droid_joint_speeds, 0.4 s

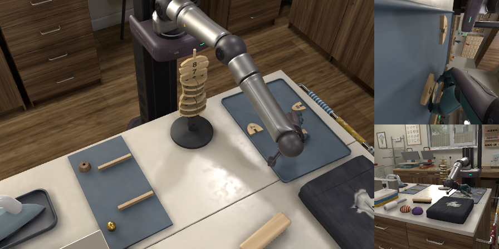R joints -4 87 -9 24 -123 -111 -16, 634 195 893, 4 81 -58, -100 5 0, 35, tips 12 13 125, 13 84 125, 6 43 74, -10 40 66, -21 39 60. Torso joints 714. Base. Camera 1209 -614 1950, -56 34 -75, 50 86 1

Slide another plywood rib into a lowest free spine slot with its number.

[0.00, 0.00, 0.00, 0.00, 0.00, 0.00, 0.00, 0.84, 0.004, 0.023, -0.003, 0.004, -0.031, -0.002, 0.000, 0.000, -0.004, 0.000, 0.000, -0.005, -0.001, 0.000, -0.005, 0.000, 0.000, 0.000, 0.000]
